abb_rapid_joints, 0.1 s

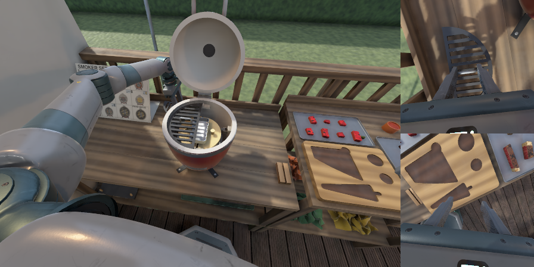R joints 95 76 -96 102 -89 88 51, 527 -529 257, 0 0 -100, -41 -91 0, 73. L joints 72 39 -84 56 92 -73 -70, 738 370 80, 2 -20 -98, -100 -10 0, 50. Torso joints 725. Base. Head 20 52. Camera 128 25 723, 58 21 -79, 34 -94 0
T_ROB_R: MoveAbsJ [94.9,76.1,-96.2,102.3,-89.3,88.1,50.5], vmax, fine, tool0;
T_ROB_R: g_MoveTo 73.3;
T_ROB_L: MoveAbsJ [71.8,39.5,-83.9,56.4,92.2,-73.3,-70.1], vmax, fine, tool0;
T_ROB_L: g_MoveTo 50.0;
Set_torso [725.4];
Set_base [0.0,0.0,0.0];
Set_head [19.9,51.9];

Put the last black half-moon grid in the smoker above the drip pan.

T_ROB_L: MoveAbsJ [76.8,49.4,-84.5,73.8,92.2,-75.4,-51.3], vmax, fine, tool0;
T_ROB_L: g_MoveTo 39.9;
Set_base [-0.1,-0.1,0.0];
Set_head [19.7,51.9];
